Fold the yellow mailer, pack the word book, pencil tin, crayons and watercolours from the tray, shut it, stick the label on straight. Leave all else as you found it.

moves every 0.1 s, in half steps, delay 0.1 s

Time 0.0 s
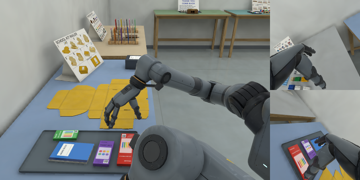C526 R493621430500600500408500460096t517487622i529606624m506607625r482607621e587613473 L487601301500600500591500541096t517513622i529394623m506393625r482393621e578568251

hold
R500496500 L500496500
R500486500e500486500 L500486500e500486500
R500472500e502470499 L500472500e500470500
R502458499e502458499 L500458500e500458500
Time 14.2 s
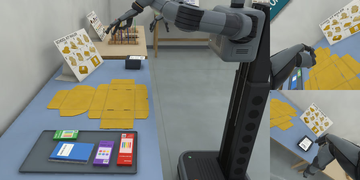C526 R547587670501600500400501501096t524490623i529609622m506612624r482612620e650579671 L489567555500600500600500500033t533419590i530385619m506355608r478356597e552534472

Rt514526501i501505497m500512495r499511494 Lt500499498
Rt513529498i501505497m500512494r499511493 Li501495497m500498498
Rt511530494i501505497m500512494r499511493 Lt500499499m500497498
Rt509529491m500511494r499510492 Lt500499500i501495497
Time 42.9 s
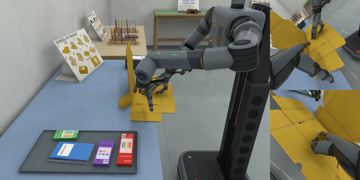C526 R542655551509600502403509479052t544582585i533643595m506658594r478645596e592611641 L513634487497600491508492401096t543511621i534355594m506347602r478356597e589559431

Ri499493508r501492508 L499540577493500500500i500499499
Rr501494506 L497540566491500501500
Ri499494507r501495505 L497540552491500501500
Ri499496504r501493507 L496540538493502500500
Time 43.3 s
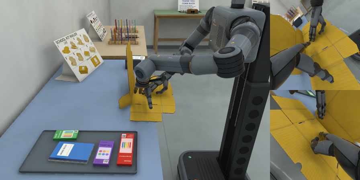C526 R542655551509600502403509478052t545582585i533643596m506658594r478645596e592611641 L513642504498599485508485401096t543510621i534355593m506347602r478356597e581566437

Ri500498502r501492509 L496538527494502499500i500500501
Ri500499501r501493508 L496534517
Ri500497503 L496534509
Rr501492509 L496532505i500499499
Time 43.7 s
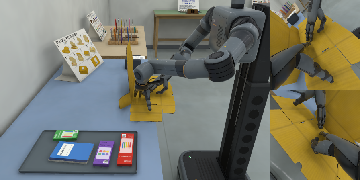C526 R542655551509600502403509478053t545582585i534644594m506659594r478646595e593611641 L512650510499598480507480402096t543510621i534355595m506347602r478356597e576572441

Ri499495505m500491511r501491510 L498526501m500500499
Ri499493507 Lm500501500
Ri499494507r501491509 Lm500503503
Ri499496505r501492509 Lm500507508
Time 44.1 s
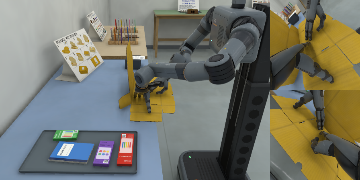C526 R542655551509600502403509479052t544582585i533644594m506659594r478646595e592611641 L512653510497599483508484402096t543511621i534355594m506344597r478356597e577574442

R509526504i500497505r501491509 Lm500505506
R510506515503494482500e495484510 L500516500m500503505
R510482531502488485500i499495506 Lm500503505
R506464558502480489500i500498503m500491510r501492508
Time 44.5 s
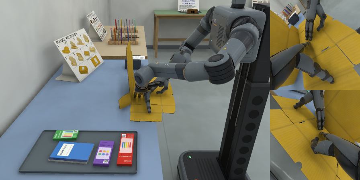C526 R543655551510599503403510477052t544582585i533644596m506657595r478644597e592610642 L512653511497599484507484402096t543512621i534355593m506344597r478356597e577574442

R504456581500474496500i500502497m500492508r500499502
R506460598495466503500i500502497m500498502r499505495
R515472609492460510500m500502498r499506494
R529488617488456515500m500504497r499505495
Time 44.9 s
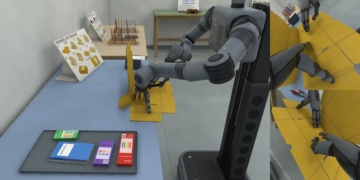C526 R545647567509599504409510459046t545582585i533642597m506647606r479639603e599598659 L512653511497599484507484402096t544512621i534355593m506344597r478356597e577573442

R543502617483456518500i500501499m500503497
R552514612481456519500m500502498r500501499
R552520600481458519500r500502498
R555526586482460516500m500501499r500502497
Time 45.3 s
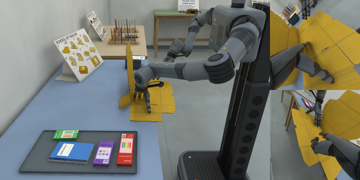C526 R553646592495600494428492431049t545582585i533643596m506652603r478644597e620565679 L512653511497599484507484402096t543512621i534355593m506344598r478356597e576573442

R563534566484464512500
R569540549486470509500r500499500e559500496
R573542525487476506500r500498502e553516495
R569546501490482504500
